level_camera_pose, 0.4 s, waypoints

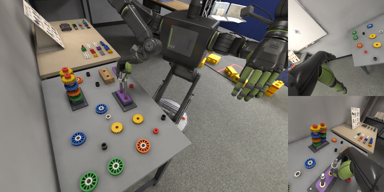R -85 431 542, -25 91 -32, -80 -1 60, 8, tips 15 31 124, 15 63 125, 7 43 67, -10 40 60, -20 38 54. L 325 257 330, 0 100 0, 57 0 82, 96, tips 15 12 123, 21 -106 124, 4 -106 125, -13 -107 122, -28 -104 102. Base. Camera 565, 5 71 70, 100 -7 0
R479608385475591468420499560008t500500500i500500500m500500500r500500500l500500500 L581564333500600500557500582096t500500500i500500500m500500500r500500500l500500500 B500500500

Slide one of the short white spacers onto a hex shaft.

R479625385476591468420500560000t500507498i501494499l500501500
